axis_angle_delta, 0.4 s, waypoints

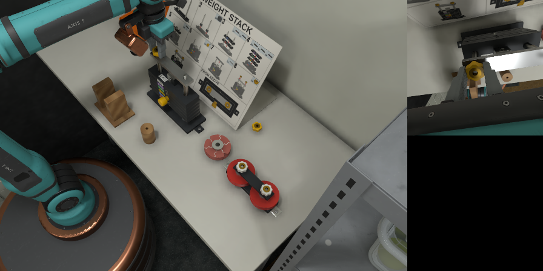R 438 -232 218, 0 1 -100, -34 -94 0, 28. Camera -195 -677 1001, 47 22 -85, 43 -91 0

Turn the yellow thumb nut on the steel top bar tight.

position: -0.1 0.0 0.0; gripper: 4.3
